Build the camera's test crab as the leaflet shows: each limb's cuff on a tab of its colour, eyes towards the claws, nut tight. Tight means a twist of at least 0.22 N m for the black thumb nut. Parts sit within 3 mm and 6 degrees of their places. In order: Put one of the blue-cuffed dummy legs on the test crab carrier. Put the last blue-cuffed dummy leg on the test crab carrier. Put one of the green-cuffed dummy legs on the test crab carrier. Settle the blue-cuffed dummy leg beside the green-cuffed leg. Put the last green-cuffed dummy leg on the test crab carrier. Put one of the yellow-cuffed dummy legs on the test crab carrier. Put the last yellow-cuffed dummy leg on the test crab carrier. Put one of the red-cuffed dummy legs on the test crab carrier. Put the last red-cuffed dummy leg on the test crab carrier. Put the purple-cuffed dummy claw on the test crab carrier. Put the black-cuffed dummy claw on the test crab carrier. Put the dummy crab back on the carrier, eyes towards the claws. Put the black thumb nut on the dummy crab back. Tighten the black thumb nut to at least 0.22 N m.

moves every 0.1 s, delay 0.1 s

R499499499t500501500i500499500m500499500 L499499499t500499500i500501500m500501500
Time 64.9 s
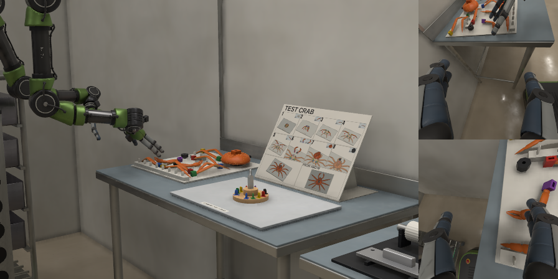C511 R429625867536571560576516436126t500425646i512574647m488574647e345566791 L384613911571554454434528431126t500575645i512426647m488426647e294561892

R500497498499503503500t500509500i500491500m500491500 L495495502502499498500t500491500i500509500m500509500
R501493495497507507500t500512500i500488500m500488500 L489489506504497496500t500488500i500512500m500512500
R502488492495515510500t500511500i500489500m500489500 L483477510508494493500t500489500i500511500m500511500
R502483488494525512500t500510499i500490499m500490499 L481463512513492490500t500489500i500511500m500511500
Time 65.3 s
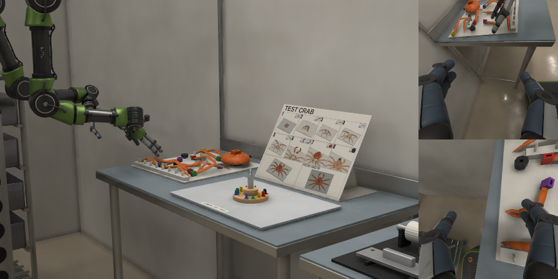C511 R430624866535574557572518433111t500435646i512563647m488563647e344566791 L383611912573553457436531430112t500565646i512436647m488436647e292561891

R502482485498534511500t500511500i500489500m500489500 L482448512518489490500t500489500i500511500m500511500
R503482482505540509500t500511500i500489500m500489500 L484438511521485493500t500489500i500511500m500511500
R504485479512542509500t500512500i500488500m500488500 L485432510521480496500t500489500i500511500m500511500
R505488478517542512500t500511500i500489500m500489500 L486429510520475498500t500489500i500511500m500511500
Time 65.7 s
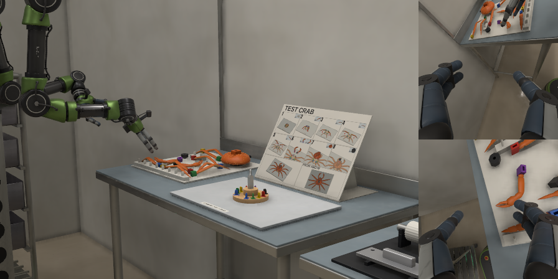C511 R431618861544580541539525411086t500447646i512551647m488551647e337565788 L377594917582553478449551431087t500553646i512449647m488449647e281565881

R506492479516539516500t500511500i500489500m500489500 L486430512517470499500t500489500i500511500m500511500
R507495481512535520500t500511500i500488500m500488500 L484432515514466499500t500489500i500511500m500511500
R507497485506528524500t500512500i500488500m500488500 L480437521510464498500t500489500i500512500m500512500
R506497488500522526500t500512500i500488500m500488500 L475442527507463496500t500488500i500512500m500512500
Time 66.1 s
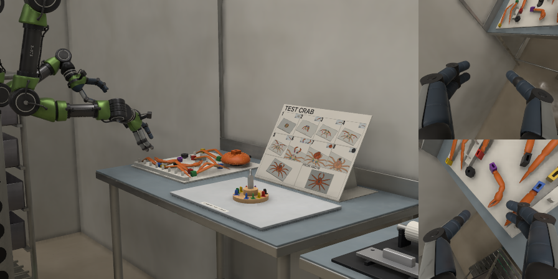C511 R433616854545583534491542410059t500461646i512537647m488537647e329563784 L372572922583553518473565429061t500540646i512461647m488461647e273566873

R505497490495518529500t500512500i500488500m500488500 L469454536503463496500t500488500i500512500m500512500
R505498491490516533500t500512500i500488500m500488500 L463468543500464497500t500495499i500504499m500504499
R506499490486516536500t500510497i500492498m500492498 L461482546499467498500t500484495i500513497m500513497
R507500490482517538500t500504500i500496500m500496500 L463491545499473499500t500497499i500503499m500503499
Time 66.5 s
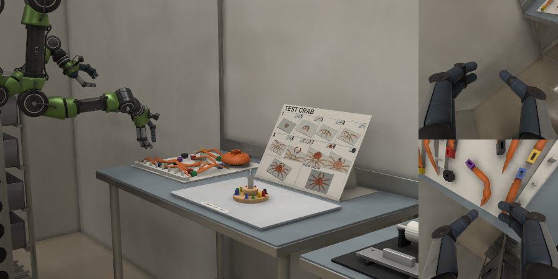C511 R435616851520596522461528412031t500475646i512524647m488524647e336565787 L362557935569550552507568427038t500528645i512473646m488473646e270566870

R506501489480517537500t500509497i500493498m500493498 L468497539499480499500t500486496i500511498m500511498
R505502489480516533500t500518493i500485495m500485495 L474499531499486500500t500503502i500498501m500498501
R503506489483512525500t500504499i500497499m500497499 L482500520500491500500t500491498i500507499m500507499
R500511490488508515500t500493503i500504502m500504502 L489499510t500506503i500497502m500497502
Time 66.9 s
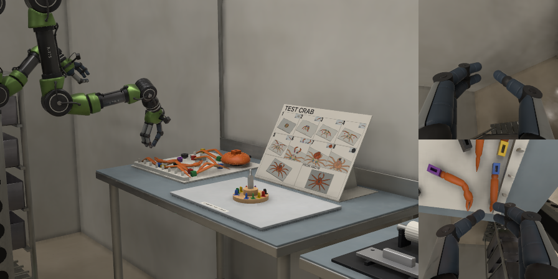C511 R436617847482598500441489420006t500489641i512513644m488513644e355566796 L351556948556550566524566429022t500519644i512480645m488480645e270566870

R498512492494504508500
Lt500507502i500496501m500496501
hold
R499500499
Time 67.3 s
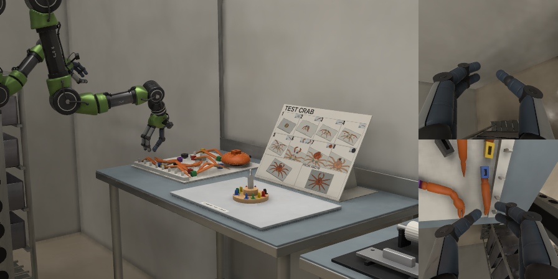C511 R436620844472596494439477424023t500479645i512519647m488519647e362565799 L349556950554550568526567430028t500523645i512478647m488478647e270566870

hold
hold
R499506499
R499513499
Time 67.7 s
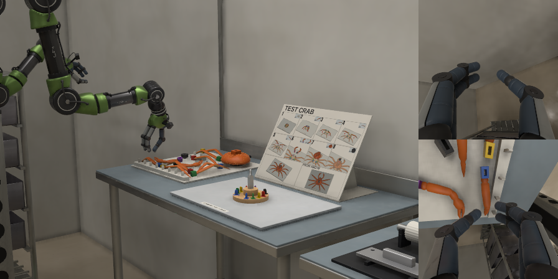C511 R436621844472596494439477424023t500479646i512520647m488520647e362565799 L349556950554550568525567430029t500524645i512477646m488477646e270566870

R498520498500501499500
R496522498
R495521498
R495518498
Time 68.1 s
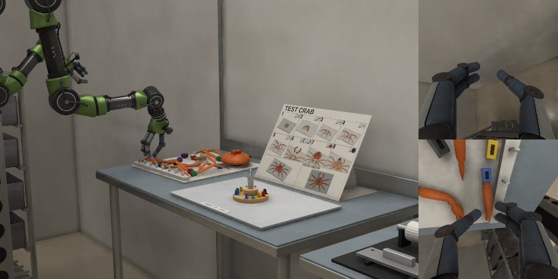C511 R436627844472596494438477425023t500479646i512520647m488520647e361565799 L349556950554550568525567430029t500524645i512477646m488477646e270566870

R496511499
R497505499
hold
Rt500504500i500496500m500496500
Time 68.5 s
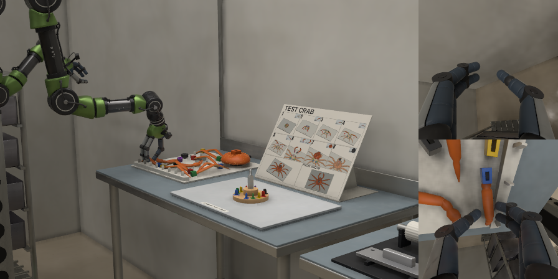C511 R434631843472596494438477425023t500479646i512520647m488520647e360565798 L349556950554550568525567430029t500524645i512477646m488477646e270566870

Rt500505500i500495500m500495500
Rt500505500i500495500m500495500
Rt500505500i500495500m500495500
Rt500505500i500495500m500495500
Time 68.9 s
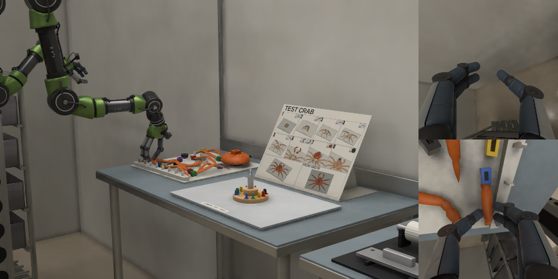C511 R434631843472596494438477425015t500483646i512516647m488515647e360565798 L349556950554550568525567430029t500524645i512477646m488477646e270566870

Rt500500499i500499500m500495500
Rt500507497i500494498m500495498
Rt500520490i500484493m500486493
Rt500531483i500476488m500478489
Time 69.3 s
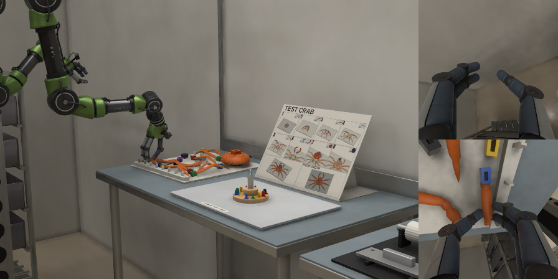C511 R434631843472596494438477425012t500484645i512514647m488512647e360565798 L349556950554550568525567430029t500524645i512477646m488477646e270566870

Rt500532480i500474486m500475487
Rt500531481
Rt500530482
Rm500475487
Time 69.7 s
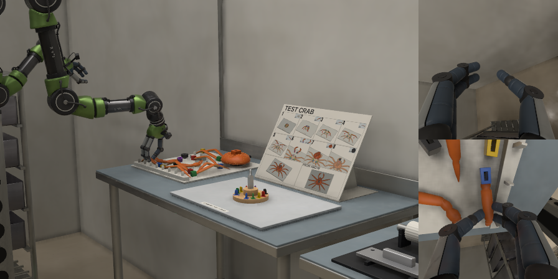C511 R434631843472596494438477425009t500487644i512513646m488512646e360565798 L349556950554550568525567430029t500524645i512477646m488477646e270566870

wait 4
R499499499
hold
hold
R498489499501500497500
R497478499503499493500
R491466498505497484500
R483461497507493476500
R469465495507487469500
